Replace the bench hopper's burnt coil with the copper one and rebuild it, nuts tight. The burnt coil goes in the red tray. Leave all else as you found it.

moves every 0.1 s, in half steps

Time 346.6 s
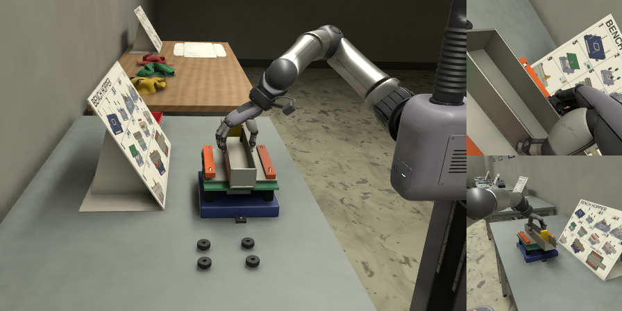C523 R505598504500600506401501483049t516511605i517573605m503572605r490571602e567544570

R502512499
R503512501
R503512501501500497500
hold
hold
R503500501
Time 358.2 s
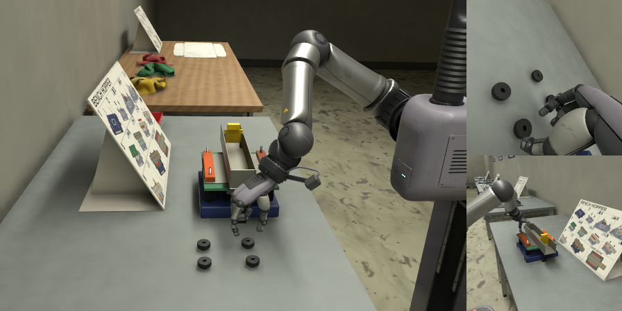C523 R510620448500600500406501466022t513515605i513564605m505536563r491534556e545542522

R502544499e487524492
R502528499
R500514500
R500504500
hold
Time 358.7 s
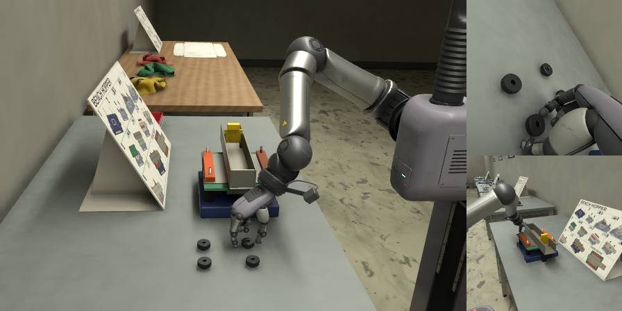C523 R510627448500600500406501466022t513515605i513564605m505536563r491534556e544545521

hold
hold
R503498497t500506500i500495500
hold
Rt500506500i500495500
Rt500505500i500495500
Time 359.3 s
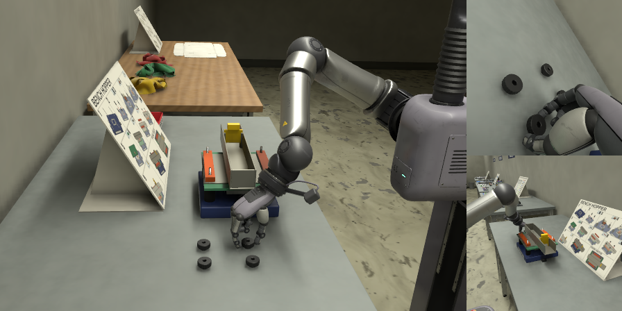C523 R510627447500600500406501466014t513521605i513559605m505536563r491534556e544545521

Rt500504500i500495500
R502496499t500504500i500495500
R502476499t500503499i500496499
R502452499t501508498i501492498m500500498r500500498
R501416497t501513496i502488496m500500497
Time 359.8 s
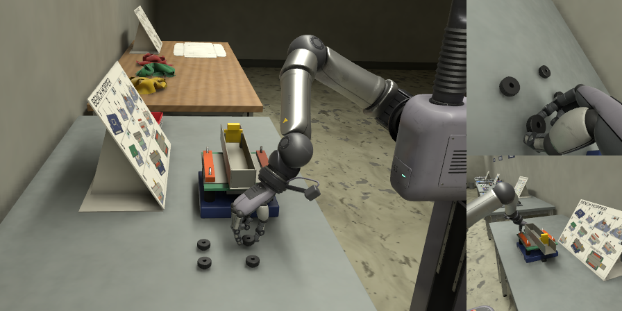C523 R510625447501600500406501466011t513522605i513557606m505536563r491534556e545544521

R502390499r500500497e526458527
R503372508t501514496i501487496m500500497e530456539
R504370520500498500500m500500497r500500498
R506392532500488500500r500500498
R508422537500474500500m500500497r500500498
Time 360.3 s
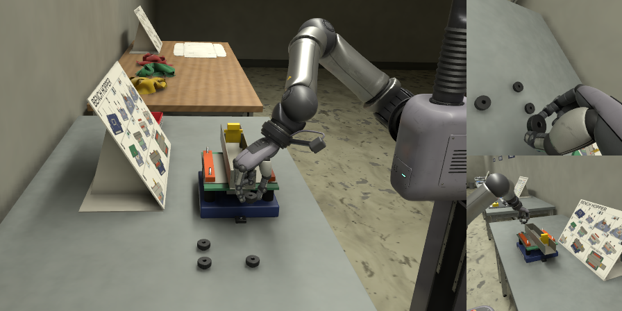C523 R511600450500600500407500464010t513524604i512556605m505536558r492534552e551535529

R507452540500464500500
R507470540500456500500m500500497r500500498
R507480540500452500500e500530576
R508486542500450500500
R507490546500450500500m500501499r500501498
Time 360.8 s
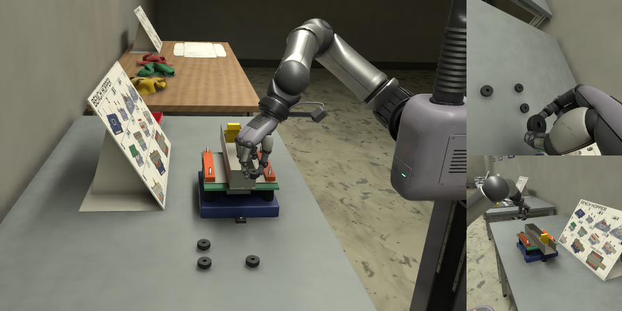C523 R512592459500600500422500438010t513524604i512556605m505536554r492534549e552538545

R508492548500452500500
R508496550500452500500
R509498552500450500500
R509500554500450500500t500513496m500501499r500501499
R509498554500450500500
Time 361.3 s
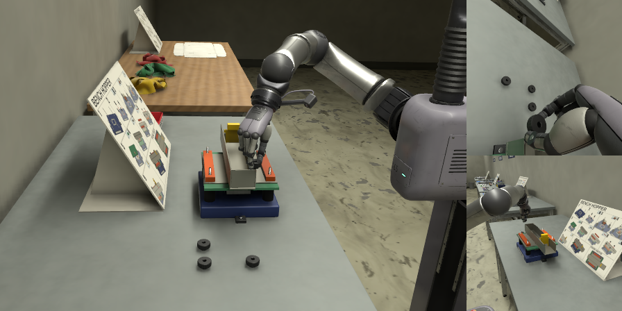C523 R513592470500600500448500414010t513524604i512556605m505538553r491535547e554547559

R508498554502450499500e507550546
R508500554502450499500
R509500554500450500500
R509500554500450500500
R509498554500450500500
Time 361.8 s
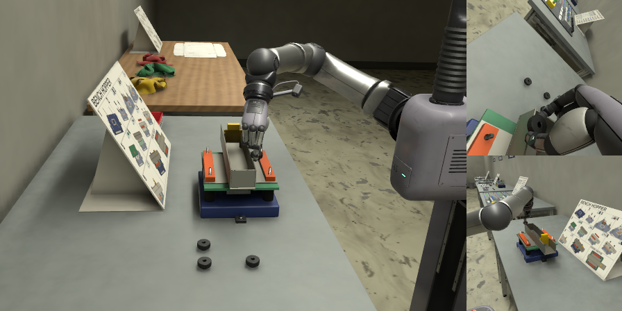C523 R515592481500600500482500402011t512524604i512556605m505538552r491536547e556556567

R509498554502452499500
R509498554500452500500
R509500554500450500500
R509500554500450500500
R508500554502450499500
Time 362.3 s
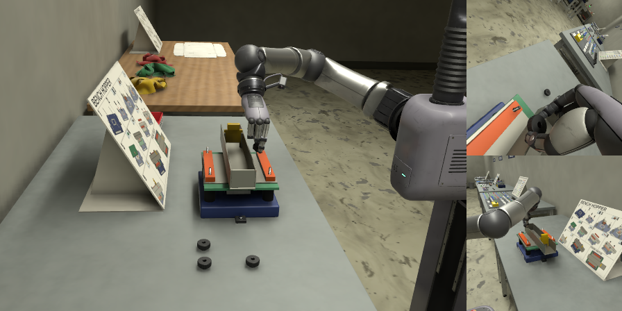C523 R517592493500600500518500402011t512524604i512556605m505538552r491536547e557561571

R509498554502450499500
R509498554500450500500
R509498554500450500500e496516501
R509500554500452500500
R509498554502452499500
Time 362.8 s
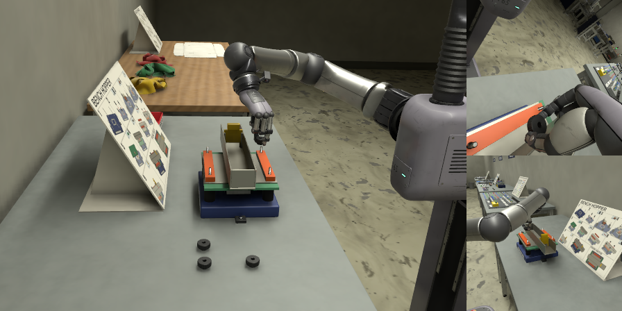C523 R518592505500600500551500414011t512524604i512556605m505538552r491536547e557563572

R509500554502452499500
R509500552500450500500
R508504548500450500500
R507510540500452500500
R506518530502454499500
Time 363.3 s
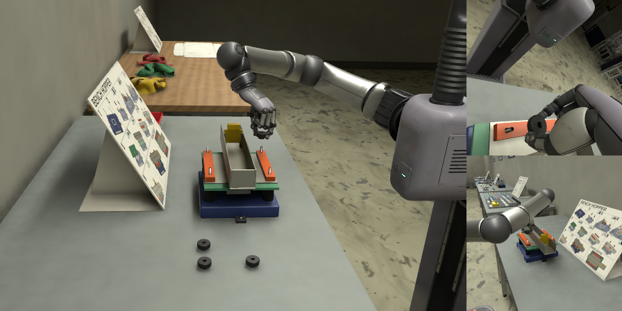C523 R520593516500600499578500437011t512524604i512556605m505538552r491536547e557564571

R506524517502462499500
R503524508502470499500
R503516501501482502500
hold
R502502499500496500500
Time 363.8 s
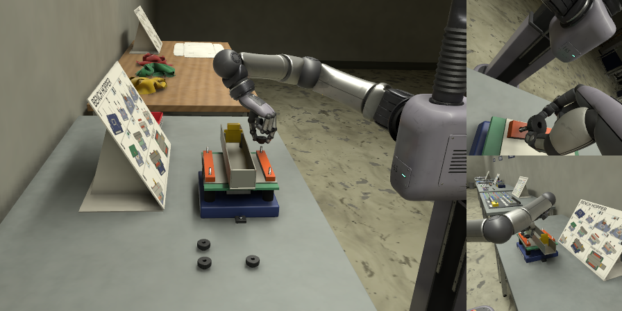C523 R520597518500600500589500454011t512524604i512556605m505538552r491536547e555565570

hold
hold
hold
hold
R503502497502500499500
R503506497
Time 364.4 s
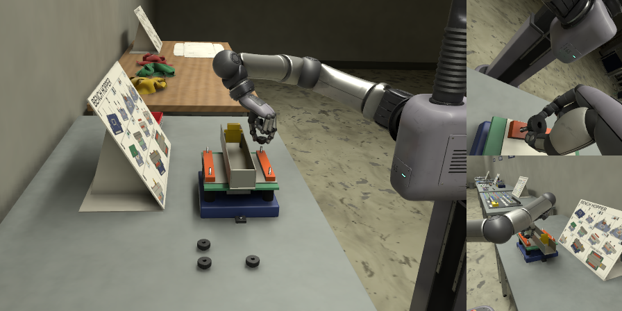C523 R520597519500600500589500455011t512524604i512556605m505538552r491536547e555565570

R501508497e499494498
R501508497e505492503
R501508497
R501510497
R501512497
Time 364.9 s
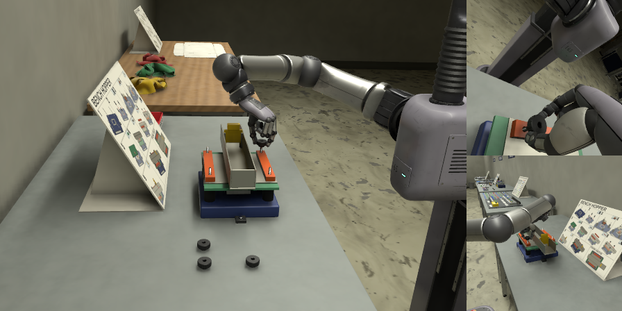C523 R520599518501600501589500455011t512524604i512556605m505538552r491536547e555565570

R502512499
R502510499
R501510497
R501510497
R501510497
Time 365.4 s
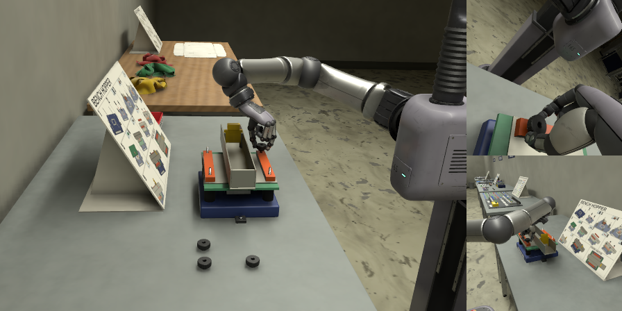C523 R520602518501600501589500455011t512523604i512556605m505538552r491536547e555565570

hold
hold
hold
R502500499500516500500t503520494i503481494m500499501
R502500499501538502500t504527490i505475490
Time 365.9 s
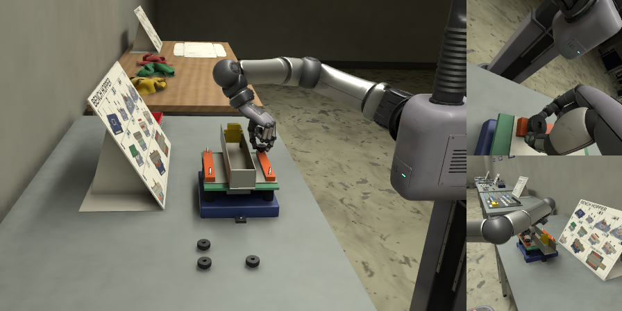C523 R520602518500600501587500451010t512523604i512555605m505538553r491536547e555566571

R502500499501578502500
R502502499501614502500t504526490r500501500
R502502499500638500500t503524491i504478491m500501499
R502500499498648501500t503521493i504480493e599526570
R502500499498652501500t503519494i503481494
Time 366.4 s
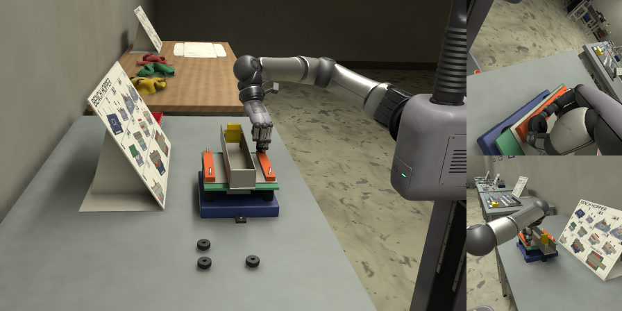C523 R521602518500600502521502402010t511524604i513556605m505538552r491537547e569567582

R500500500498654501500t503518494i503483494
R501500497498652501500t504516495i502484495
R499500498498648501500t503513496i502486496
R499500498496646501500t503514496i502484496
R499502498499646503500t504517495i503482494
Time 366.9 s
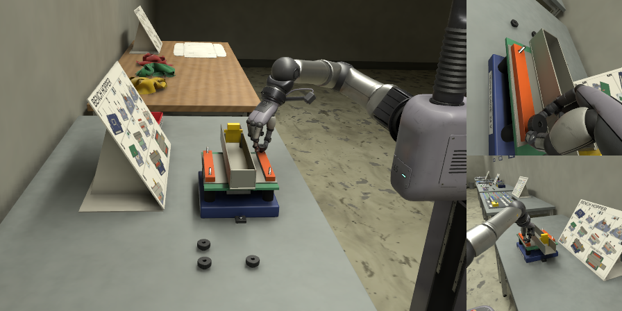C523 R521602518502600501424502435010t512524604i512557605m505538552r491537547e584572590

R499500498499648503500t503517495i503481494
R499500496501652502500t503515495i503482494e432460468
R499500496501654502500
R499500498501656504500t502515495i502483495
R499500498503654503500t502518494i502482494e396420410
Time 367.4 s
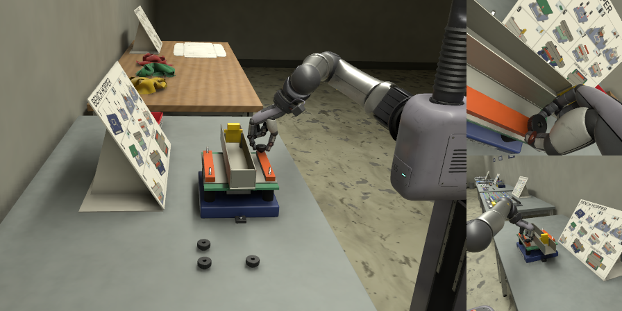C523 R521602518502600498407502537010t512524604i512556605m505538552r491537547e572563583

R499500498503654503500t503520493i503480493e414396394
R499500498504654501500e439376381
R503500501504652501500e467370374
R503498501504616501500e486402399
R503498501504568501500
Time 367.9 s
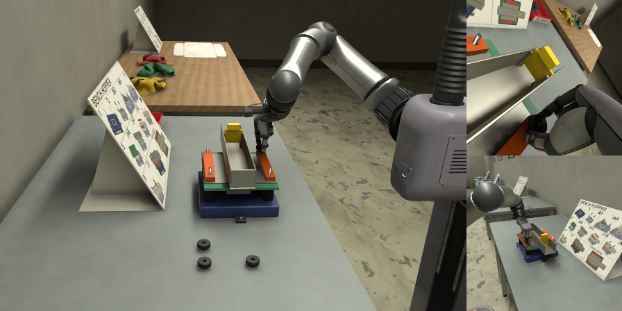C523 R520602518500600499480501598010t513524604i512556605m505538552r491537547e560541561

R501498502503528501500
hold
Rt502519494i503481494
hold
R502500499500496500500t501511497i502489497
R502498499500486500500t500502500i500498500e510486499
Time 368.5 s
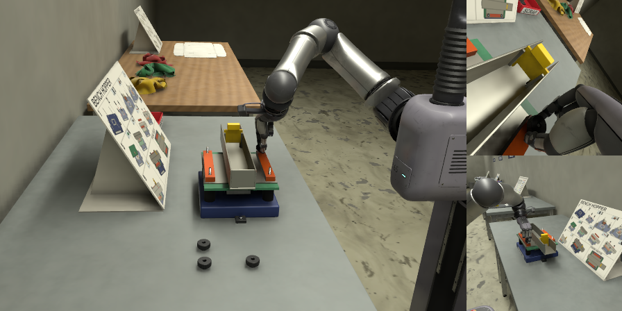C523 R520602518500600500487500599011t513523604i512555605m505538552r491537547e560538557

R502496499500462500500t500499500i500502500
R504492499500420500500t500498500i500503500
R506486500500382500500t500497500i500504500
R508480499500356500500t499496500i500504500m500499502r500499501e575550610
R508480499500348500500m500499505r500499504e583582624
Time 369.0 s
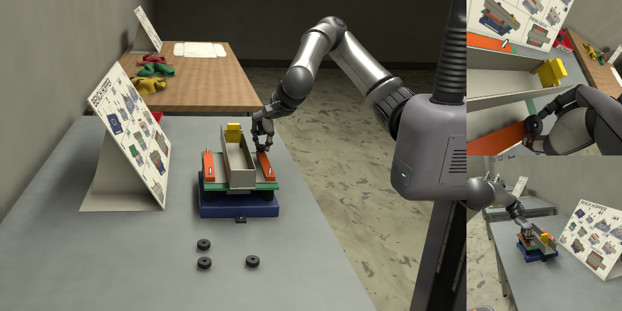C523 R521601519501600499434501575017t513519605i512560605m505538553r491536547e568539568

R506486498501346502500m500498506r500499504e585612622
R504492499501346502500m500499506r500499504e583628605
R501496497501348502500m500500505r500499504
R501498497501350502500r500499504
R499498498499354503500m500500502
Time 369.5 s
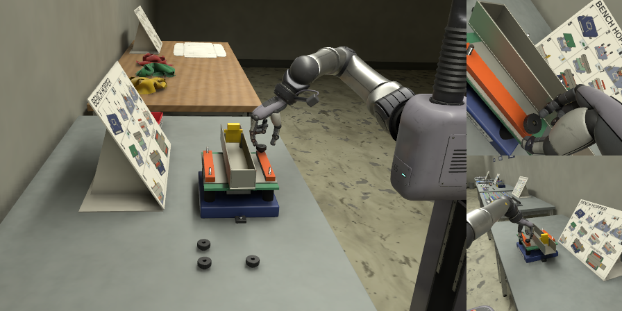C523 R522599519502600500403502475019t512517605i512562605m505536561r492534553e584562588

R499498498499356503500r500499502
R498498501497358503500m500500501
R497498499497358503500r500500501
R497498499499356503500
R499498496499350503500
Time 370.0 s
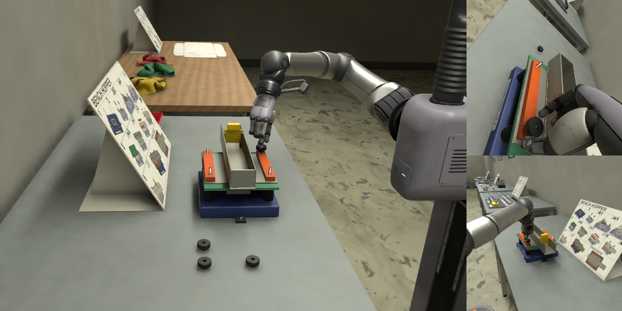C523 R522599519501600501462502407019t512517605i512562605m505536562r492534555e582563588

R497502497498346501500
R496510495496344499500
R494514494497344499500
R494516494497348499500
R496512495497384499500
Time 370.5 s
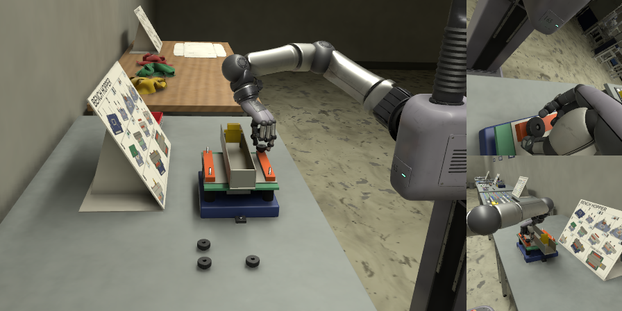C523 R521601519500600501574501432019t512517605i512562605m505536562r492534556e562555573

R499506496
R502502499500474500500
hold
hold
hold
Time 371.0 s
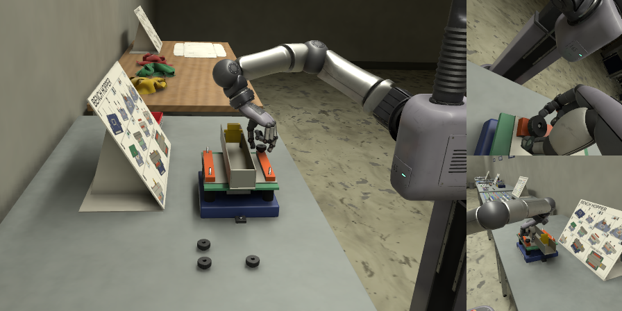C523 R521602519500600500590500457019t512517605i512562605m505536562r492534556e557554568

R499498498500504500500t500506500i500494500
R499498498500508500500
R501498497500514500500t500506500i500494500e506508511
R502498499501526502500t501506499i501494499
R502500499501564502500t502518494i503482494m500500498r500500498
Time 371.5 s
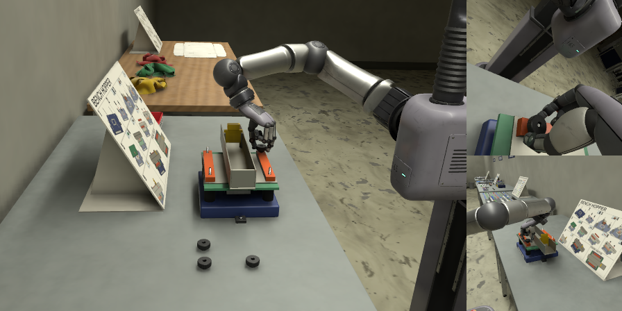C523 R520602519500600500587500450012t512522605i512557606m505536562r492534556e558555569

R502498499501606502500t503529487i505472487m500500497
R502498499500636500500t503527489i504473488r500500497
R502498499500650500500m500500497
R502498499498654501500t505525490m500500497r500500498e602544572
R501498497498654501500i502474489r500500498
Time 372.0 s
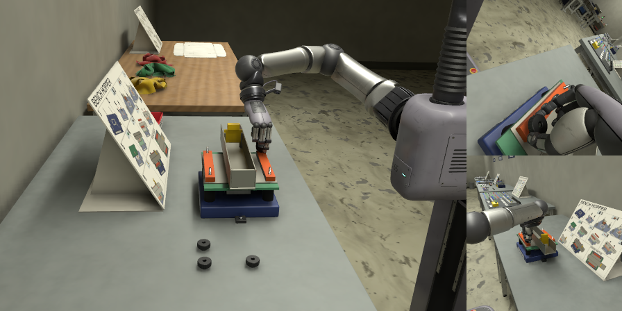C523 R521602519500600502515502401008t509525604i516556605m505536558r492534552e574559583

R501498497496650501500t508522492i501476490m500500497r500500498
R501498496496646501500t507520493i501478492r500500498
R499498496499642503500t505518494i503480493m500500498r500500498
R501498497499638503500t503516495i503482495m500500498r500501498e511502503
R501496497499640503500t502515496i502483495m500501498r500501498e486478490
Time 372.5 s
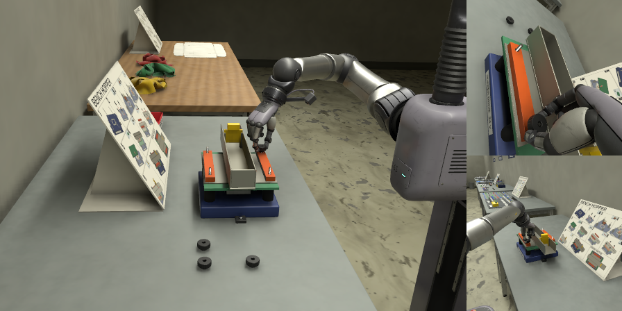C523 R521603519502600501421502438009t514524604i513557605m506537554r492534549e586565589

R501496497499642503500t502514496i502484495r500501498
R499498498501648502500t501512496i502485495
R499498498501652502500t501511497i502486496r500501499e422384418
R499498498503654503500i502487496
R497498499503656503500t501516495i503482494
